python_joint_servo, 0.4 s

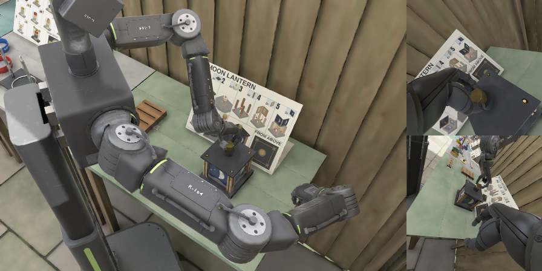R joints 69 61 -84 68 124 -74 -95, 503 -363 1054, 0 1 -100, -3 100 1, 18, tips 12 17 105, 13 61 105, 5 36 62, -8 33 55, -18 33 50. L joints 88 1 -128 101 46 -75 133, 451 -29 992, 0 0 -100, -97 -25 0, 26, tips 13 -19 105, 20 -57 105, 6 -57 106, -8 -33 55, -18 -33 50. Torso joints 916. Base. Camera 18 -743 2020, 27 59 -76, 91 -41 1
right.servo_j([1.196, 1.059, -1.467, 1.185, 2.159, -1.291, -1.666])
right.gripper.move(0.018)
right.move_thumb(0.012, 0.017, 0.105)
right.move_index(0.013, 0.061, 0.105)
right.move_middle(0.005, 0.036, 0.062)
right.move_ring(-0.008, 0.033, 0.055)
right.move_little(-0.018, 0.033, 0.050)
left.servo_j([1.544, 0.018, -2.237, 1.756, 0.808, -1.309, 2.328])
left.gripper.move(0.026)
left.move_thumb(0.013, -0.019, 0.105)
left.move_index(0.020, -0.057, 0.105)
left.move_middle(0.006, -0.057, 0.106)
left.move_ring(-0.008, -0.033, 0.055)
left.move_little(-0.018, -0.033, 0.050)
torso.move(0.916)
base.move(0.000, 0.000, 0.000)

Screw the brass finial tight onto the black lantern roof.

right.servo_j([1.196, 1.059, -1.466, 1.180, 2.161, -1.295, -1.670])
right.move_thumb(0.013, 0.017, 0.105)
left.servo_j([1.643, 0.221, -2.366, 1.839, 0.413, -0.605, 1.691])
left.gripper.move(0.009)
left.move_thumb(0.013, -0.033, 0.102)
left.move_index(0.019, -0.049, 0.104)
left.move_middle(0.005, -0.052, 0.104)
left.move_ring(-0.008, -0.033, 0.052)
left.move_little(-0.017, -0.033, 0.047)
torso.move(0.915)
